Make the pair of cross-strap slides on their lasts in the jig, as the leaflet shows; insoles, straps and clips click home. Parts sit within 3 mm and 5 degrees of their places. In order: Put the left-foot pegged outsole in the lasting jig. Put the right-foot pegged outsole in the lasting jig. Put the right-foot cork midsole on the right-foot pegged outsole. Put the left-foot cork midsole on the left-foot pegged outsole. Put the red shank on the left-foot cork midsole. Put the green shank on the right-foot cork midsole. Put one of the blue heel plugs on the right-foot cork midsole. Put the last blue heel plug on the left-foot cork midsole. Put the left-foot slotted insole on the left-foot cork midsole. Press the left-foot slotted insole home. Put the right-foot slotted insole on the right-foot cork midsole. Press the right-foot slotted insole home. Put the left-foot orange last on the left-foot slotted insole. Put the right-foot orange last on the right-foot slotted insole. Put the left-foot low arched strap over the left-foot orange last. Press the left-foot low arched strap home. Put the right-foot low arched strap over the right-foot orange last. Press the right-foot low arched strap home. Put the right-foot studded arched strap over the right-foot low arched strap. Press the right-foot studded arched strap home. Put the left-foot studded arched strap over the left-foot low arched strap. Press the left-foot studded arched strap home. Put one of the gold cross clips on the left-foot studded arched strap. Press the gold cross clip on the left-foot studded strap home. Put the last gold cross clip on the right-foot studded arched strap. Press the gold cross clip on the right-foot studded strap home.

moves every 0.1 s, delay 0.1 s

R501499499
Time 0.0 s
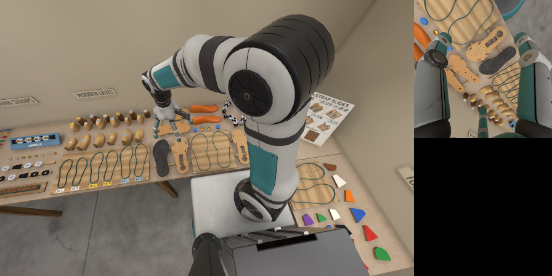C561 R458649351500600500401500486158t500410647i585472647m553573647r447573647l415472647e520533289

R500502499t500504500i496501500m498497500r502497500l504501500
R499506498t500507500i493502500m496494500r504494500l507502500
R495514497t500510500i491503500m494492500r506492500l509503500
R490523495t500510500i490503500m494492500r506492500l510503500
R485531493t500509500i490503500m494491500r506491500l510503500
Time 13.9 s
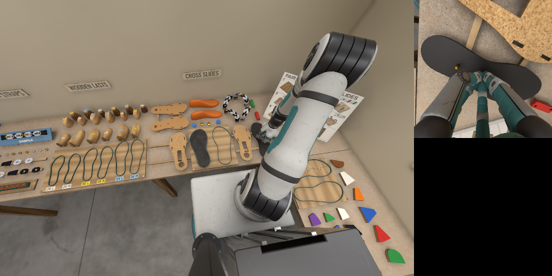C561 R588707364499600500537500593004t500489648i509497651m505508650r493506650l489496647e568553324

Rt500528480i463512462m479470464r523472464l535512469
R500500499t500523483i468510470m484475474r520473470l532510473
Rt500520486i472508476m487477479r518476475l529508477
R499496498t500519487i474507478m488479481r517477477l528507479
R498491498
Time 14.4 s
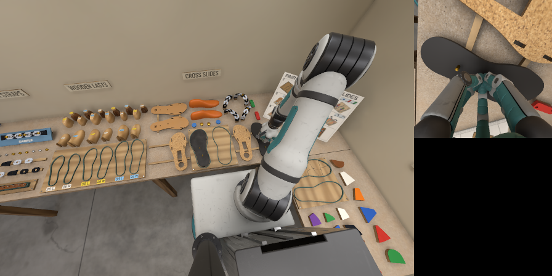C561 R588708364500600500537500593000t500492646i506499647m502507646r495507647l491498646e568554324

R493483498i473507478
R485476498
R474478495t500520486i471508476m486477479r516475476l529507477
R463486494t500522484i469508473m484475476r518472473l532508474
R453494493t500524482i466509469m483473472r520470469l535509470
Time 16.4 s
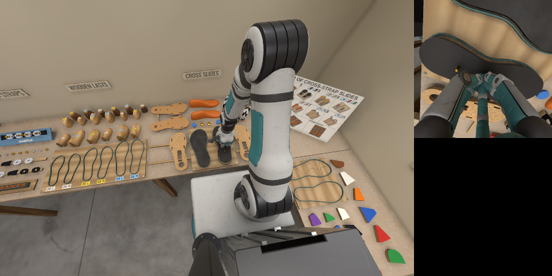C561 R525704355501600500538500592000t500493645i506499647m503507646r495506647l491498646e531546321

R501501499503502499500
R501503499m484474475r518469469
R501505499
R501506499501500500500
R501505499
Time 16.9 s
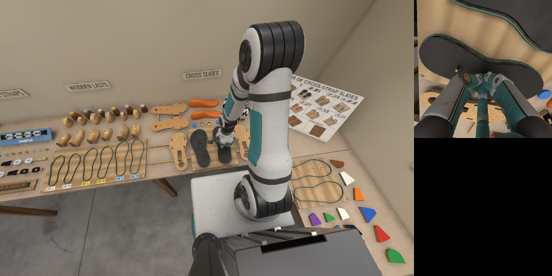C561 R525707355502600502540497592000t500493645i506499647m503506646r494506647l491498646e530547322

R501502499i467508471l536509468
hold
hold
R501502499t500513491i482504487m491486489r510483486l520505486
R501503499t500501500i499500500m500499500r500499500l501500500
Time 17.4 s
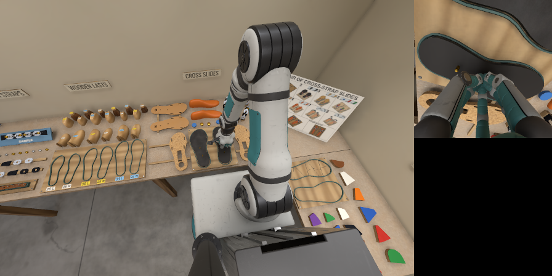C561 R525708355502600503540497592000t500493645i506499646m502507646r494506647l491498646e530548324

Rt500499500i501500500m501500500r500501500l499500500
Rm501500500
Rt500499499i501500500r500500499l500500499
Ri501500500m501500499r500501499
Rt500495500i506498500m503503499r498504499l497498499
R501501499t500490500i514497499m506506499r498507499l491496499
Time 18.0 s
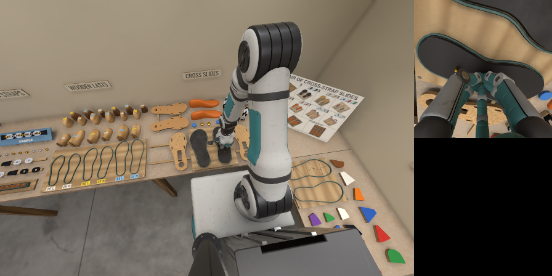C561 R525708355502600503540496592006t500490646i507498646m504510647r491509647l488498647e530548324

R501496499i516496500m506505500l491496500
R501489499499501501500t500492501i515496500l495498501
R500484498t500497501i505498501m503502501
R501483499498500501500t500500501i499500501
R501489499i495500501l502500500
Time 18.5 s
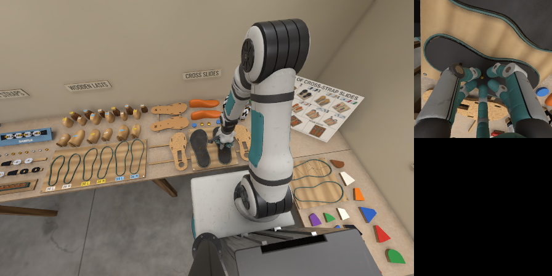C561 R525703355501600502540498591022t500480646i523494646m510515646r489515646l480494647e531545320

R501496500499500501500
Rl501500500
hold
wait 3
R502499499
hold
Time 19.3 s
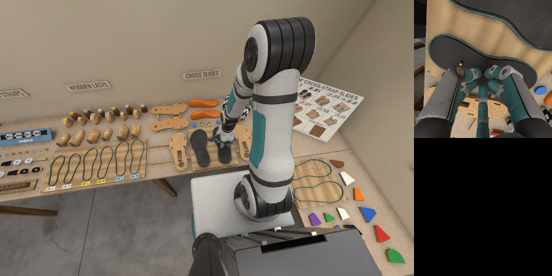C561 R525702355500600500540500592022t500481647i518494646m511515646r489515646l482494647e532544319

hold
hold
R501500499500498500500t500499500i501500500m501501500r499501500l499500500
R501501499500496500500
R501502499500496500500m501501500
R501502499500497500500i501500500
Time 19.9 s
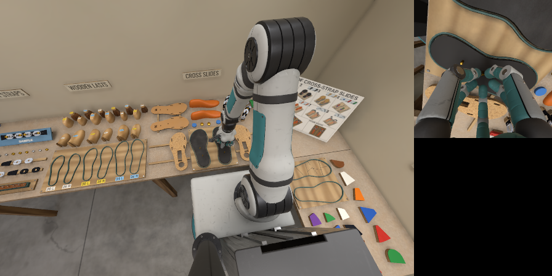C561 R525702355500600500538500593023t500480647i518494646m511516646r489516646l481494647e532544319

R501501499500498500500
hold
hold
R500502498501500499500t500503500i497501500m498497500r502497500l503501500
R499504496502499498500t500505500i495501500m497496500r503496500l505501500
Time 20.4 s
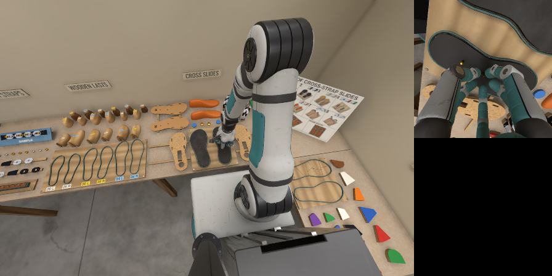C561 R525703355500600500535500594024t500480647i519494646m512516647r488516647l481494647e532545320

R500508496t500505500m497496500
R500510497501500499500t500505500i495502500m497495500r503496500l505501500
R500509498t500505500i495502500m497495500r503496500l505502500
R500507499501500500500t500505500i495502500m497495500r503496500l505502500
R501503499t500505500i495502500m497495500r501500500l506502500
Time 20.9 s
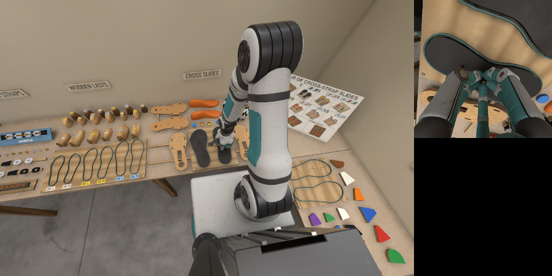C561 R525707354503600502534497594011t500487647i513496647m508511647r491512647l487496647e529547323

Rt500505500i494502500m499499500r501500499l506502500
R501499498t500506500i493502501m500500499l508502502
R501498499t500505499i491503501m497496498r502497499l508502501
R501499499t500505496i493502494m495492495r505493496l507501494
Ri493501493l506501493
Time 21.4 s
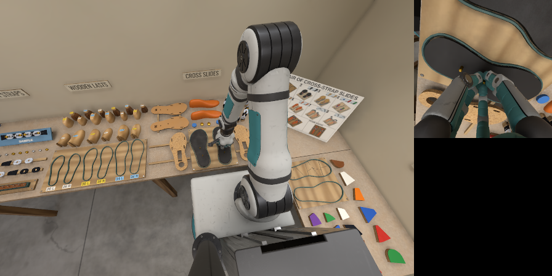C561 R525707354503600503534497594010t500490649i510498650m507511648r491513648l492499651e529547323

Rt500505496m495492496
hold
Ri494501496
Rt500504498i494502497r505495497l506501496
Rr506495497
hold
Ri494502496l506501496
Rr507496497
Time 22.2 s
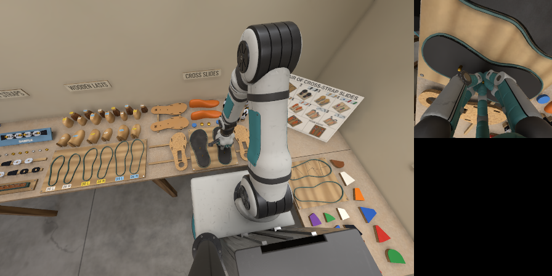C561 R525708354503600503534497594006t500491647i510497648m506509648r491510647l490498648e529547323

Rt500503498l505501497
Ri495502497m495494496l505501497
hold
Rt500503498r507495496l504501497
Rr508495496
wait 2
Ri496502497r508496496l503500497
Rt500499499i500501498m497497497r506499497l499499498
Rt500492500i507499499m502503498r503503498l491497500
Rt500488500i511497500m504507499r501506499l487495501
Rm505508499r500506499
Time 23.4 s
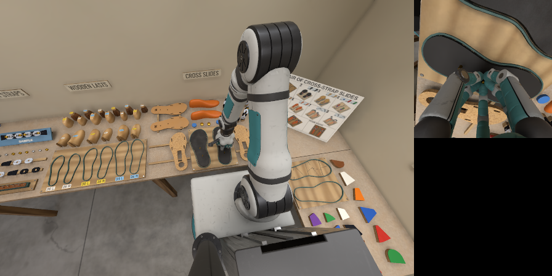C561 R525708354503600503534497594010t500486646i513497646m506510647r493512647l486498646e529547323

Rm504506500r498505499l494497500
Rt500499500i502499500m502503500r499502500l498499500
Rr499500500l501499500
hold
Ri499499500m501500500r499499500l502500500
Rr498500500
hold
Rr498500500l501500500
R501496499
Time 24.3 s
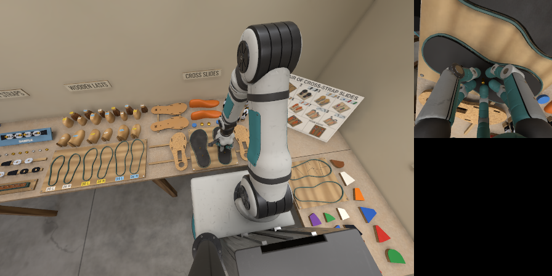C561 R525708354503600503534497594024t500479646i520494647m511517646r491516646l479494646e529547323

R501492499
R501487499r499500500l501500500
R501485499
R501487499i499500500m501500500r499500500
R501492499
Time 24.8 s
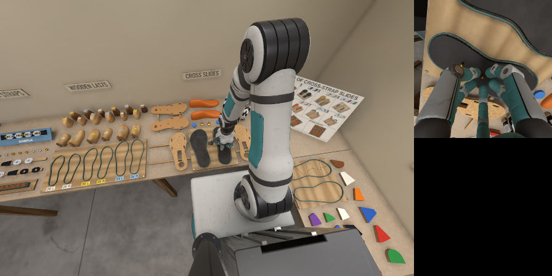C561 R525703354503600503534496594024t500479646i520494647m511517646r489516646l480494646e530544319

R501496500
hold
hold
hold
R502501500500501500500
R502503500500502500500
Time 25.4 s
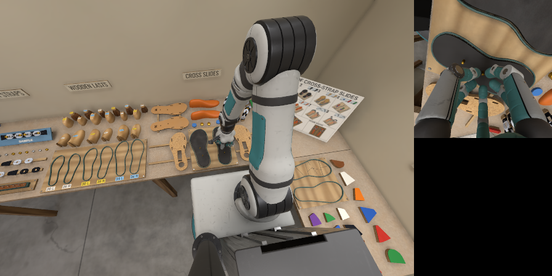C561 R525701354503600503534497594025t500479646i519494647m512517646r488516646l480494646e531543317

R503504500500502500500
R503504501500502500500
hold
hold
hold
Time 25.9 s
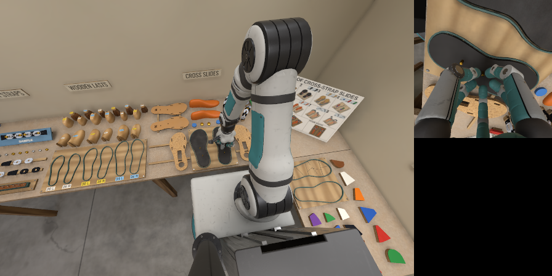C561 R526703354503600502537497593025t500479646i519494646m512517646r488516646l480494646e531544319

R501501499499499502500t500503500i497501500m499498500r502497500l503501500
R500504499498498503500t500504500i495501500m498497500r503496500l504501500
R500508500498498502500l504501500
R501510500499499501500t500504500i495502500m497497500r503496500l505501500
R501509499t500504500i495502500m497496500r503496500l505501500
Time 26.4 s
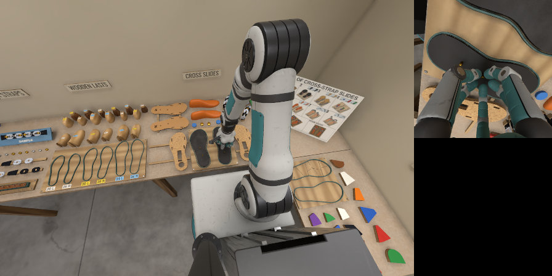C561 R525705355500600500535500594018t500482646i516495647m511514646r491513647l483495647e531546321

R501506498t500504500i495502500r503496500l505502500
R501503499t500504500i495502500m497496500r503496500l505502500
Rt500504501i494502500m497496500r503495500l505502500
R501498499t500504500i493502501m497496500r500499499l506502499
R501497499t500506500i493502501m496495499l508502501
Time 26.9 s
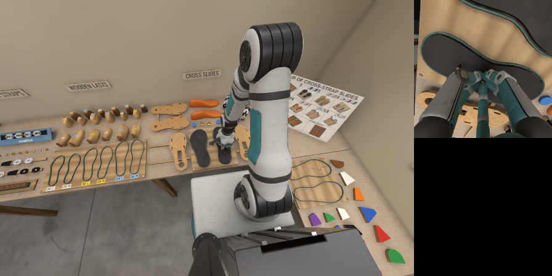C561 R525708355500600500535500594008t500487647i510497648m508511647r493509648l489496648e531548324

Rt500507499i493502500m495493501l504501500
Rt500508499m495492501l502500498
R500499499t500505496i491502495m496493495r504496497l509502494
Rt500505496i490502494m497494493r505495497l510502495
Rt500512491i478507485m490484484r512485489l523507486
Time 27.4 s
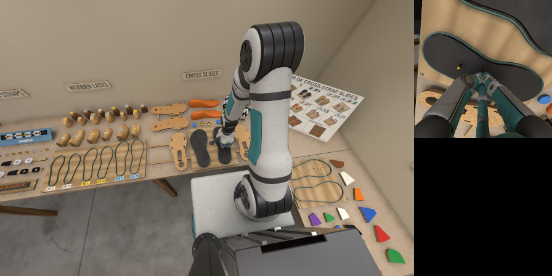C561 R525707354500600500535500594003t500492648i507498651m504508651r493509647l490497649e531548324

R501499499t500521485i467510473m483475474r518477479l534511474
Rt500518488i469509477m485478480r515479482l530510477
Rm485479481
Ri470508478m486480481
Rt500517488m486480482r515479482l530511477
hold
R501498500
